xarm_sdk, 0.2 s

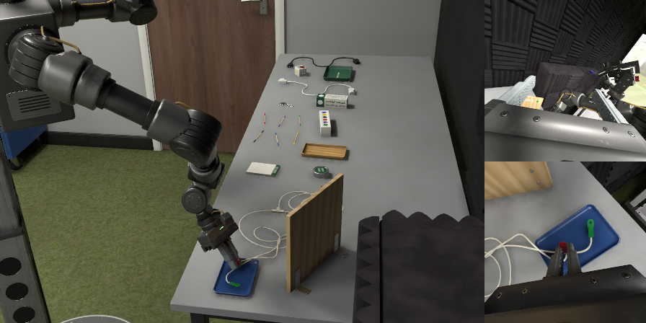R 456 -382 30, 30 -45 -84, -84 -55 0, 9. L 400 -88 703, 25 -97 -7, -95 -25 16, 110. Camera 28 -1575 1039, 32 82 -48, 92 -38 -4
right.set_servo_cartesian([455.5, -381.9, 30.3, -179.9, -33.1, -56.7])
right.set_gripper_position(67)
left.set_servo_cartesian([399.9, -88.4, 703.0, 113.1, -79.7, -8.5])
left.set_gripper_position(850)

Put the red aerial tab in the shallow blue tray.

right.set_servo_cartesian([454.6, -385.4, 27.6, -179.9, -33.0, -56.7])
right.set_gripper_position(253)
left.set_servo_cartesian([400.2, -88.4, 703.0, 113.1, -79.7, -8.5])
